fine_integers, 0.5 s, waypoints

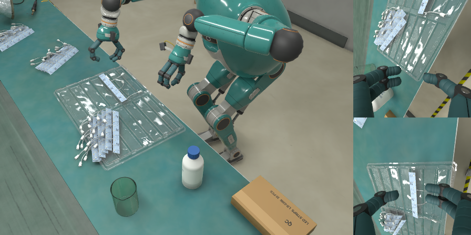R 605 -23 87, 29 13 -95, -94 -14 -31, 48, tips 0 -33 130, 12 32 131, -12 32 131. L 468 288 136, 46 15 -87, -74 -47 -48, 39, tips 0 29 129, 12 -28 131, -12 -27 130. Camera 828 1095 861, -31 -64 -70, -90 44 0
60508,-2334,8691,-21583,18429,-1982,4785,0,-3309,12960,1151,3157,13098,-1152,3215,13090,46763,28764,13605,-23688,13485,-4798,3905,0,2867,12939,1152,-2759,13074,-1151,-2737,13048

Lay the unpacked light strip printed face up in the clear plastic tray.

59890,-2541,9212,-21176,18093,-2316,4793,0,-3300,12963,1151,3249,13084,-1151,3246,13078,46767,28785,13598,-23687,13481,-4795,3902,0,2896,12941,1152,-2703,13063,-1152,-2748,13039
